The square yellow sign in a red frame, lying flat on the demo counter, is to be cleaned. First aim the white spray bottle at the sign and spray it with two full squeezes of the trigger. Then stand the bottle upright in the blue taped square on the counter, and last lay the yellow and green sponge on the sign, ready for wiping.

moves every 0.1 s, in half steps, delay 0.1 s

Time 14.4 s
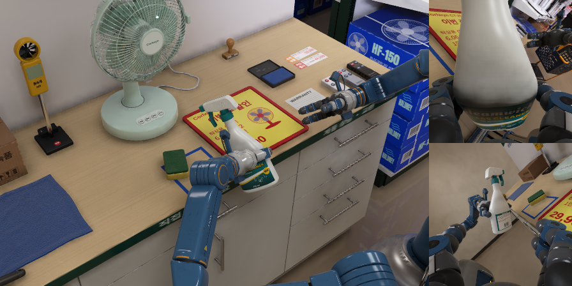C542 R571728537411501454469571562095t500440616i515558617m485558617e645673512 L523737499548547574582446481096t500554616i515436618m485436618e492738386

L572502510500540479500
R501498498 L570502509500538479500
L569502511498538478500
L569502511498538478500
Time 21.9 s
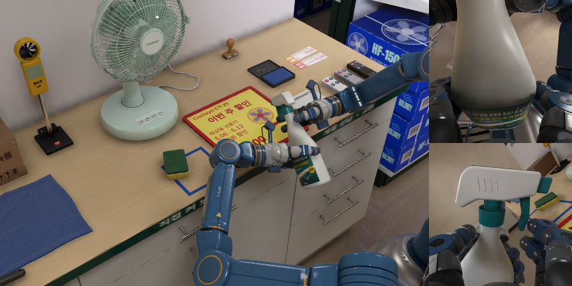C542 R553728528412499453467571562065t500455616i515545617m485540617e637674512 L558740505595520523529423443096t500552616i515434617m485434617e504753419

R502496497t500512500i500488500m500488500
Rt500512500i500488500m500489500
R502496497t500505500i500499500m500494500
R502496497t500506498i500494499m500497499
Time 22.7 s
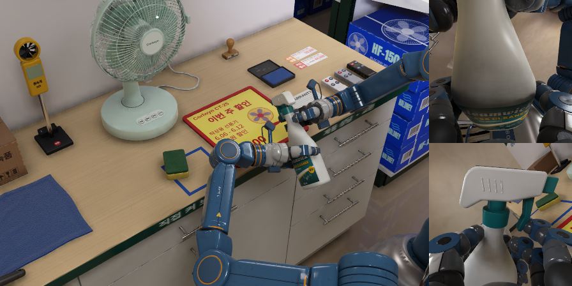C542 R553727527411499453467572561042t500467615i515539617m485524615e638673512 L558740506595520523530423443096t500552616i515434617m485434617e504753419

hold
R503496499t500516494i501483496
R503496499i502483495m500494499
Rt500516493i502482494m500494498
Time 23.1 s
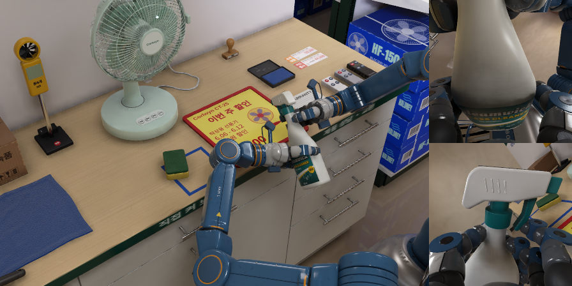C542 R553727527411499454467572561033t500470614i514534617m485518613e638672511 L558740506595520523530423443096t500552616i515434617m485434617e503752419

Rt500517492m500493497
Ri502481494m500493497
hold
Rt500513495i501486496m500495498
Rt500505499i500495499m500498499
R500500500t500499500i500501500m500501500
R499502502i500501500m500502500
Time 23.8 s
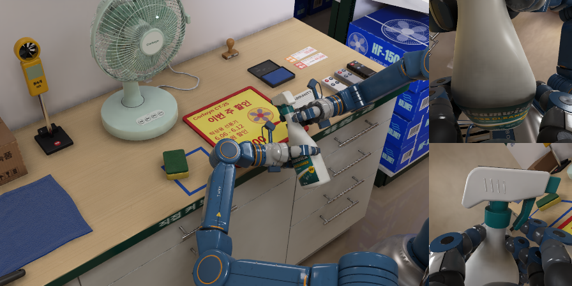C542 R553727527411500454467572561035t500469615i514536617m485517613e638672511 L558740505595520523530424443096t500552616i515434617m485434617e503752419

R499502502t500500499i500499499m500503500
R500502500t500500499i500497499m500503500
R500502500t500497499i500499499m500509501
Rt500490499i501505499m500520503
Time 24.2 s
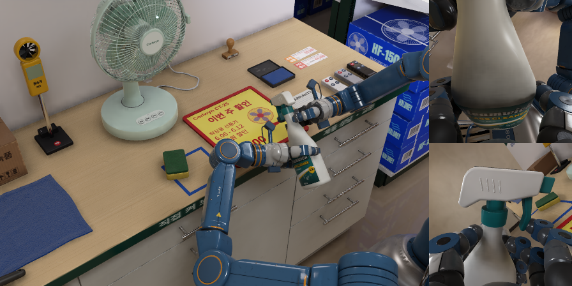C542 R553728527411499453467572562045t500464616i514543618m485520613e638673512 L558740505595520523530424443096t500552616i515434617m485434617e503753419

R500502500t500483499i501512499m500523504
R500502500t500481500i501517499m500525503
R503502502t500489500i500511500m500519501
R520500509i500504500
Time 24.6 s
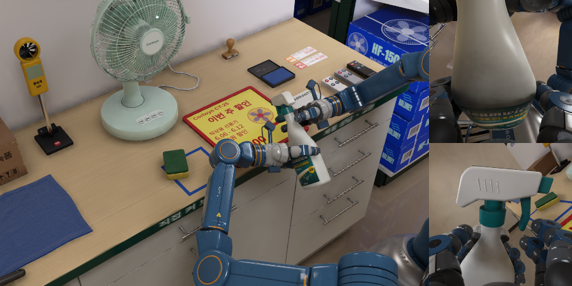C542 R553728528412499453467571562072t500451615i515551617m485539617e637673512 L558740505595520523530423443096t500552616i515434617m485434617e504753419

R541500521t500500501i500497501
R563500535504502500500
R564504540513504498500i500496500m500502500 L499496497502498501500
R520510525528508495500 L489492496506494506500
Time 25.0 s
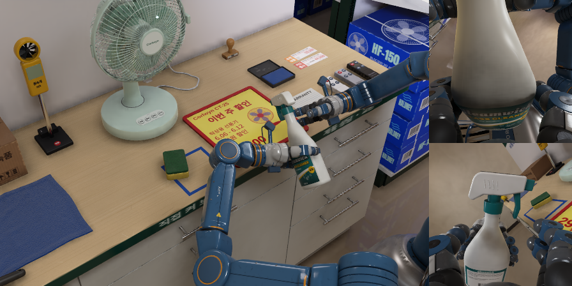C542 R563729534411501455468570564084t500446616i515554618m485551617e641674512 L558740505595520523530423443096t500552616i515434617m485434617e504753419

R467514507543512492500t500497500i500502500m500504500 L473486492510490510500
R437516495549514491500t500491500i500509500m500510500 L454478488515486515500
R428518490549514491500t500486500i500514500m500515500 L439476487518482521500
R415526489543514489500i500514500m500514500 L425472486521478523500
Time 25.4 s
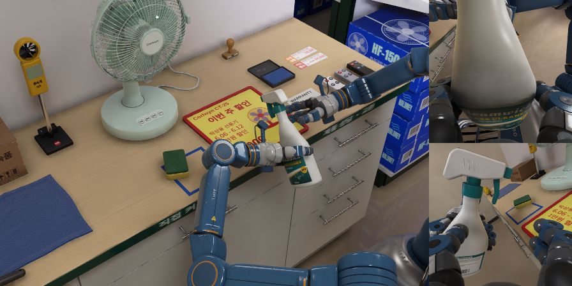C542 R555732536408519466478547585092t500442616i515557618m485557618e641670510 L550737504591527533542432440095t500552616i515434617m485434617e501751414

R398532487536512488500t500492500 L412472485523476524500
R388534483532510488500t500495500 L399476485523474524500e483486445
R387534485529508489500 L390476484523474524500
R388534483526508487500t500499499e422516493 L387476485521476523500
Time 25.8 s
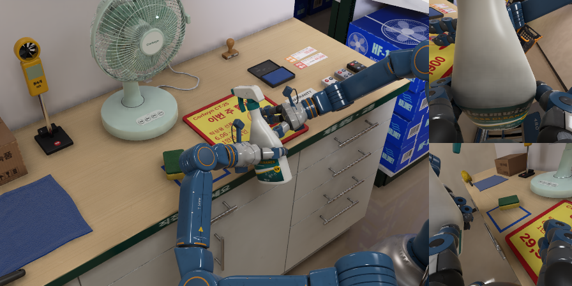C542 R532740533408534480488523597115t500431616i515569618m485568617e630669508 L530732501576535555565452440096t500552616i515434617m485434617e496746403

R386532482524508486500 L387478485521478521500
R384530481524506486500 L385478484519478520500
R386528482525504484500 L385480484517478519500
R394524485522504485500 L387480485515478518500
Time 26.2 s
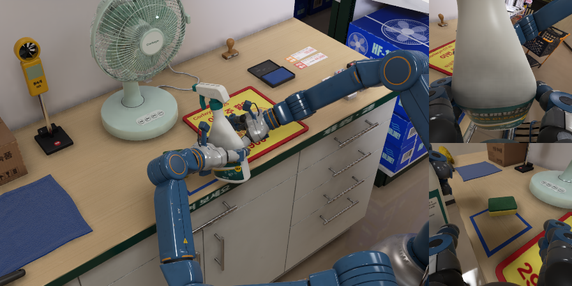C542 R507747530412547492494506600115t500431616i515569618m485569617e612674506 L504728498559536572581473448096t500553616i515434617m484435617e493743393

R403518485519504486500 L385480484516480516500
R423512487514502487500 L386480482515482515500
R446506490510500490500 L389480482513480514500
R472500496507500495500 L397480484511482513500
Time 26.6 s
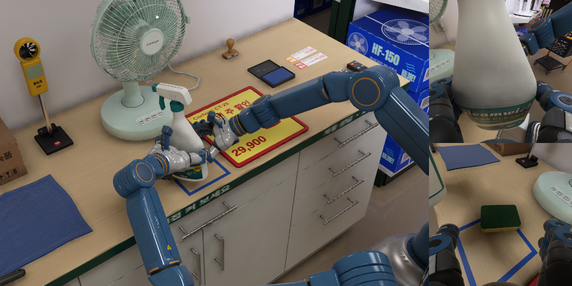C542 R488751527417556499494493600115t500430616i515569618m485569617e593680497 L478725494543534584590488458095t500553616i515434618m484435617e492740390

R492498498 L408482485509484512500
L429484488509488509500
L453486490506492506500
L476490494503494504500
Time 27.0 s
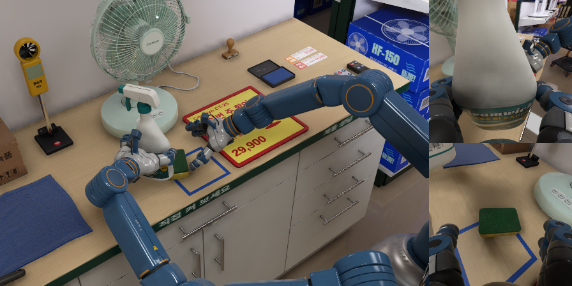C542 R485751527418558500494491599115t500430616i515569618m485569617e589681494 L459722491531531590595498468095t500553616i515435618m484435617e491736391

hold
hold
hold
hold
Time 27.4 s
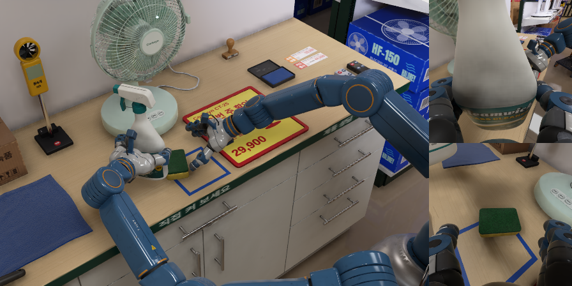C542 R485751527418557500494491599115t500430616i515569618m485569617e589681494 L457722491529531590595499470095t500553616i515435618m484435617e491735391

Li502516504m503524503
R497504498t500501500i500499500m500499500
R482516499
R469528499
R460536498
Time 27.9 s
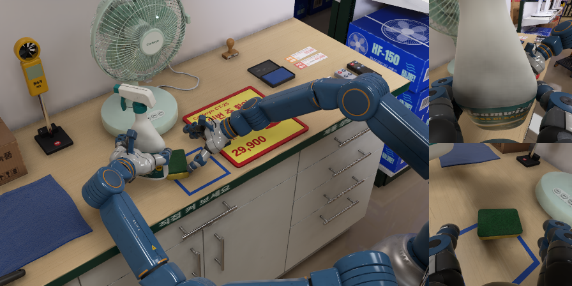C542 R482754527418557500494491599114t500431616i515568618m485568617e587683494 L457722491529531590595499470095t500554616i515435618m484435617e491735391

R461538501
R465536501
R470532500
R476528498
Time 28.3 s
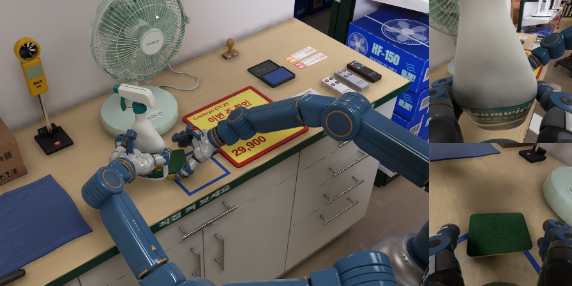C542 R474763527418558500494491599114t500431616i515568618m485567617e579696491 L457722491529531590595499470095t500554616i515435618m484436617e491735391

R485518498
hold
hold
hold
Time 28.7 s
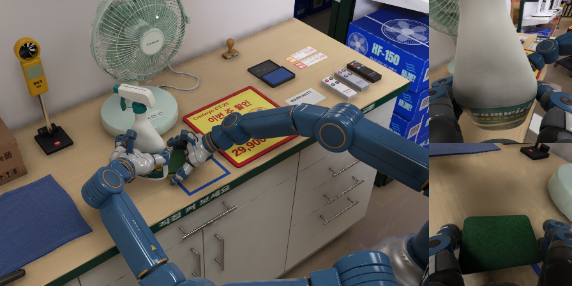C542 R471766527418558500494491599114t500431616i515568618m485567617e576703490 L457722491529531590595499470095t500554616i515435618m484436617e491735391

R503500499
Rt500506500i500495500m500495500
Rt500512500i500489500m500489500
Rt500513500i500489500m500488500
Rt500512500i500490500m500489500
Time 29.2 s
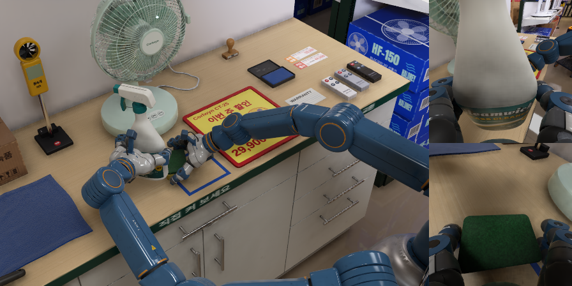C542 R471766527418557500494491599104t500436616i515563618m485563618e576703490 L457722491529531590595499470095t500554616i515435618m484436617e491735391

Rt500512500i500490500m500489500 Li502515503m504524503
Rt500511500i500490499m500488500
Rt500505500i500490499
Ri500500499m500499500
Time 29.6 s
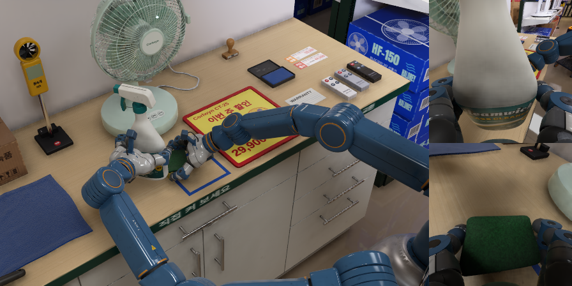C542 R471766527418557500494491599082t500448616i515552618m485553617e576703490 L457722491529531590595499470095t500554616i515435618m485436617e491735391

Rt500506500i500498500m500496500
Rt500510500i500496500m500493500
Rt500511499i500494500
Rt500510499i500494500m500492500
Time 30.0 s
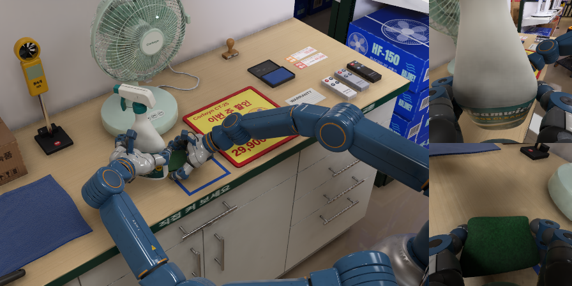C542 R471766527418557500494491599075t500452616i515548617m485550617e576703490 L457722491529531590595499470095t500554616i515436618m485436617e491735391

Rt500509499i500494500m500491500
Rt500509500i500494500m500491500
hold
Rt500506500
